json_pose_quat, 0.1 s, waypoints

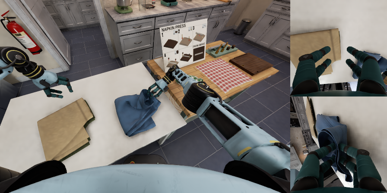R 520 -35 53, -42 70 -58, 29 -50 -81, 0, tips 19 -10 129, 19 5 127, -19 6 128, -19 -11 130. L 456 437 178, 10 -15 -98, 57 -81 18, 38, tips 19 27 131, 19 -27 131, -19 -27 131, -19 27 131. Base. Head 0 54. Camera 127 2 591, 58 0 -81, 0 -100 0
{"right": {"position": [0.520, -0.035, 0.053], "rotation": [0.440, -0.858, -0.234, 0.122], "gripper": 0.000, "thumb": [0.019, -0.010, 0.129], "index": [0.019, 0.005, 0.127], "middle": [-0.019, 0.006, 0.128], "ring": [-0.019, -0.011, 0.130]}, "left": {"position": [0.456, 0.437, 0.178], "rotation": [0.085, 0.950, 0.300, 0.027], "gripper": 0.038, "thumb": [0.019, 0.027, 0.131], "index": [0.019, -0.027, 0.131], "middle": [-0.019, -0.027, 0.131], "ring": [-0.019, 0.027, 0.131]}, "base": [0.000, 0.000, 0.000], "head": [0.000, 0.949]}

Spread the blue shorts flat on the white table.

{"right": {"position": [0.520, -0.036, 0.052], "rotation": [0.435, -0.861, -0.234, 0.120], "thumb": [0.019, 0.010, 0.118], "index": [0.019, -0.021, 0.109], "middle": [-0.019, -0.022, 0.108], "ring": [-0.019, 0.023, 0.108]}, "head": [-0.002, 0.948]}
